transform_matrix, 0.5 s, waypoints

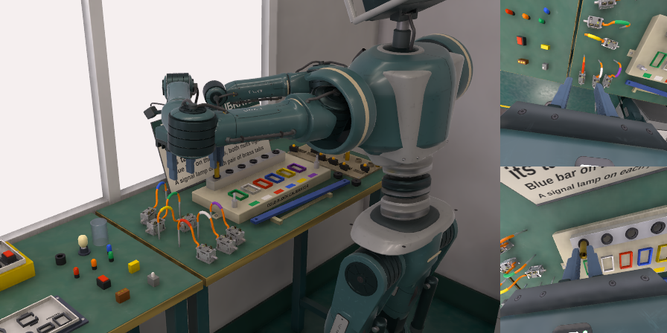R 528 105 103, 1 -1 -100, 0 -100 1, 14. L 370 361 214, 0 1 -100, 1 -100 -1, 42. Base. Camera -692 1211 849, 64 -65 -42, -71 -70 0
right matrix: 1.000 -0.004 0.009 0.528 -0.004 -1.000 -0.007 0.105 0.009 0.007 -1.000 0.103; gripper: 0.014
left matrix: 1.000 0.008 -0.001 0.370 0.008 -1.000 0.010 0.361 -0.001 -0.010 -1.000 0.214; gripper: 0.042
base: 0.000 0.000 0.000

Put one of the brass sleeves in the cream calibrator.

right matrix: 1.000 -0.004 0.006 0.527 -0.004 -1.000 -0.007 0.105 0.006 0.007 -1.000 0.090; gripper: 0.008
